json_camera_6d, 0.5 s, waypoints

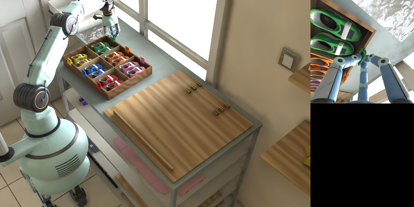R -247 -397 2121, 8 69 72, 73 -53 42, 1, tips 0 -9 146, 5 5 144, -4 8 146. Base. Camera 2144, 1 -70 -71
{"arm": {"position": [-0.247, -0.397, 2.121], "rotation": [-0.676, -0.494, 0.547, 0.732, -0.534, 0.422], "gripper": 0.001, "thumb": [0.000, -0.009, 0.146], "index": [0.005, 0.005, 0.144], "middle": [-0.004, 0.008, 0.146]}, "base": [0.000, 0.000, 0.000]}

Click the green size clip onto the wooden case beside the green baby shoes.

{"arm": {"position": [-0.247, -0.392, 2.126], "rotation": [-0.676, -0.494, 0.547, 0.732, -0.535, 0.422], "gripper": 0.028, "thumb": [0.000, 0.016, 0.129], "index": [-0.020, -0.011, 0.122], "middle": [0.024, -0.014, 0.119]}, "base": [0.000, 0.000, 0.000]}
